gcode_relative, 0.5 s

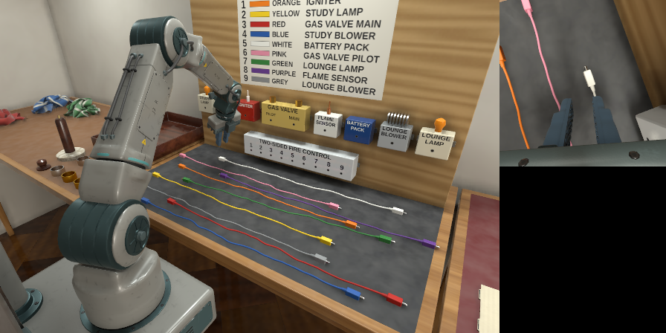R 658 250 104, 19 35 -92, 96 -26 10, 22. Base. Camera -131 -440 528, 72 52 -46, 57 -82 -3

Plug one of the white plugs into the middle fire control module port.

G91 G1 X27.9 Y27.9 Z-41.1 A-1.3 B-0.6 C9.7 S21.5
